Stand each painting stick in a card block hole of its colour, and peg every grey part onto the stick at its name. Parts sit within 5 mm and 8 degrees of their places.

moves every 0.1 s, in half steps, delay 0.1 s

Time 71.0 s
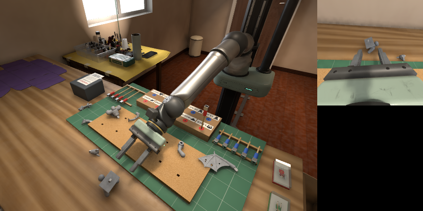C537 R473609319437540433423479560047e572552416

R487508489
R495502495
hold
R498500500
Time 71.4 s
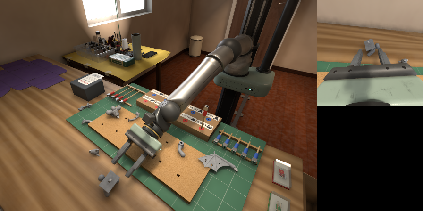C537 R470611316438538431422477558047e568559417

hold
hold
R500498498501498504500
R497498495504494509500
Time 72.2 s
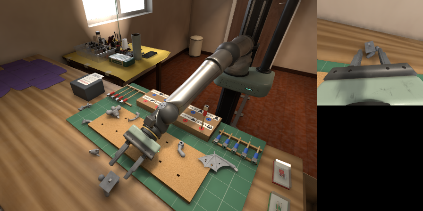C537 R469611314439535429421466552047e567562416

R487500489
R494502491
hold
hold
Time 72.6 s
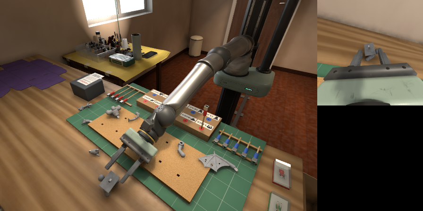C537 R467611312438534429422464551047e561568420

hold
hold
R500500500500500500494
hold
R500500500500500500494
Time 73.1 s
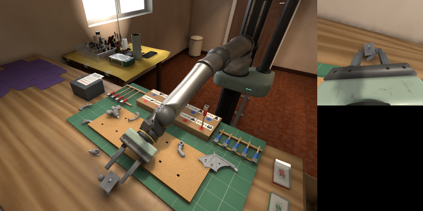C537 R467611312438534429422464551040e560569420

hold
R500500500500500500494
hold
hold
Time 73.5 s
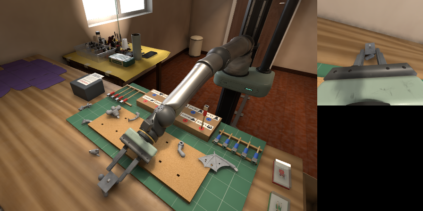C537 R467611312438534429422464551033e560569420

hold
R500500500500500500494
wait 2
R500492500
R500484500
R500474502500502498500
R503468505499504494500
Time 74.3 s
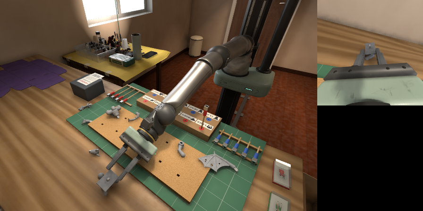C537 R467609312438534429422465551033e560567421

R509470510497510486500
R514480513495516479500
R517490516494518475500
R517494518493520473500
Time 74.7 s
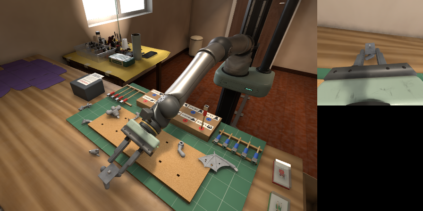C537 R469604314437539433423476559033e561559422

R519496518491520471500
R519498520491522471500e515464500
R519496520491522473500
R519496520491522473500
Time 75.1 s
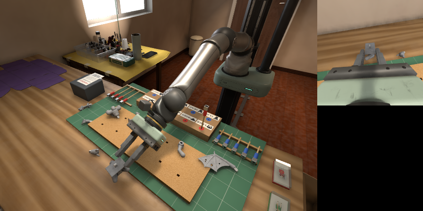C537 R473603319436549441431496572033e563550423

R518498520491522473500
R519498520491522473500
R519496520491522473500
R519496520491524473500
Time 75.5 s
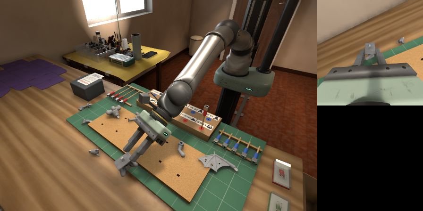C537 R477602323437558448445515582033e565544424

R519496520491524473500
R521498519493522473500
R519496520491522473500
R519496520491524473500
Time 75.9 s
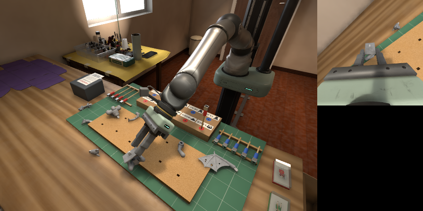C537 R482601328441567454465530589033e566539426

R521496517491522473500
R521496517493522473500
R521498519493524473500
R521496519493524473500
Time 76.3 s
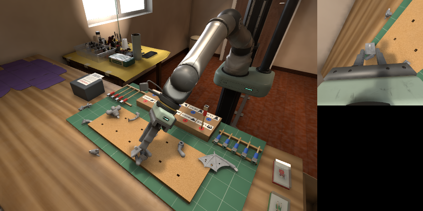C537 R486601332448575459488541591033e566535428

R521496519494522475500
R521496519493522473500
R523496517493522473500
R521494517493522473500
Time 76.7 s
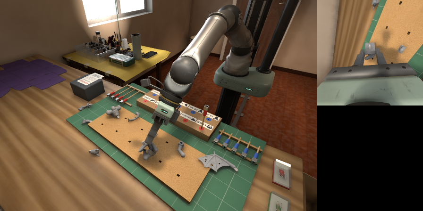C537 R491600336458583463513546588033e565532431

R523496517493522473500
R523496519493522473500
R523500517496520474500
R518502516496518476500
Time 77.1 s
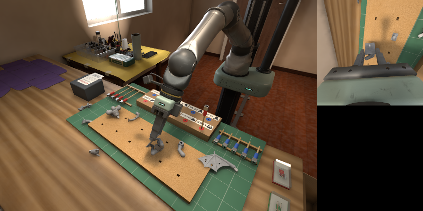C537 R496599340469588465537545581033e564530434

R513512509496512483500
R508520506498506490500
R502520501499504496500
R502514500500502498500
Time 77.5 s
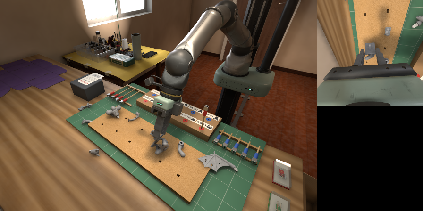C537 R499602342477591465548542577033e562529435

hold
hold
hold
R498502500
R499506502
